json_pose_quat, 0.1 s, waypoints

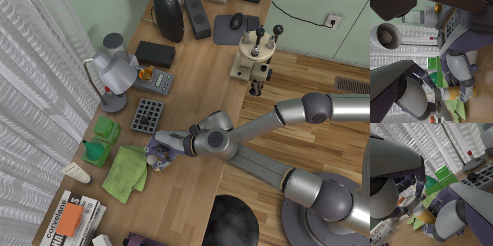R 849 53 40, 36 89 -27, 93 -37 3, 23, tips 17 31 137, 24 70 137, 6 70 138, -11 28 71. L 853 61 105, 57 54 -62, -76 63 -14, 8, tips 17 -28 137, 24 -72 138, 6 -32 85, -11 -29 75. Camera 632 315 1025, 14 -39 -91, -98 -18 -7
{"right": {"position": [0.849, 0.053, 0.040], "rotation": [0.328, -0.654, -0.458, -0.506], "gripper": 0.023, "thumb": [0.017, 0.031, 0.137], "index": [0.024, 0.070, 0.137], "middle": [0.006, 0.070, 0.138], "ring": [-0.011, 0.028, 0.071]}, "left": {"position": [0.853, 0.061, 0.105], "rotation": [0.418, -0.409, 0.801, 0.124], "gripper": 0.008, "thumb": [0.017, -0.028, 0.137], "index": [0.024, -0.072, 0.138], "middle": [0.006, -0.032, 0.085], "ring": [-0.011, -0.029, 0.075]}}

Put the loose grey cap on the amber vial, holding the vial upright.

{"right": {"position": [0.848, 0.053, 0.040], "rotation": [0.331, -0.654, -0.455, -0.506], "gripper": 0.009, "thumb": [0.016, 0.051, 0.131], "index": [0.023, 0.061, 0.135], "middle": [0.005, 0.059, 0.133]}, "left": {"position": [0.852, 0.060, 0.103], "rotation": [0.416, -0.410, 0.802, 0.128], "gripper": 0.000, "thumb": [0.018, -0.032, 0.136], "index": [0.024, -0.068, 0.137], "middle": [0.005, -0.032, 0.087], "ring": [-0.011, -0.028, 0.077]}}
